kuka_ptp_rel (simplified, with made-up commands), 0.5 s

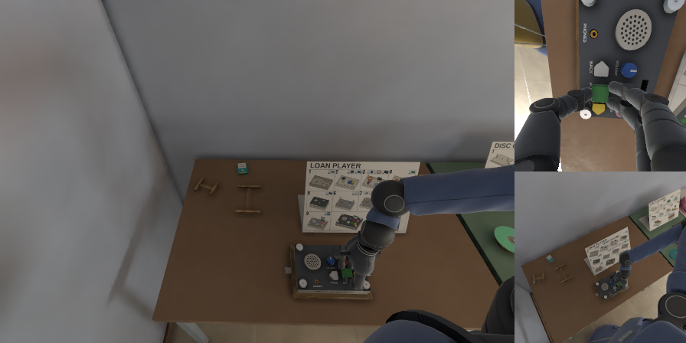R joints 66 74 -108 134 -62 -32 157, 364 -387 93, -1 2 -100, 97 -24 -1, 25, tips 0 -24 176, 15 23 178, -15 23 178. Torso joints 910. Base. Camera 131 -28 924, 66 -15 -74, -23 -97 0

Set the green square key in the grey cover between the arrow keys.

PTP_REL {A1 -1.01, A2 0.36, A3 -0.14, A4 -0.39, A5 2.07, A6 -0.79, A7 -1.74}
GRIP(9.7)
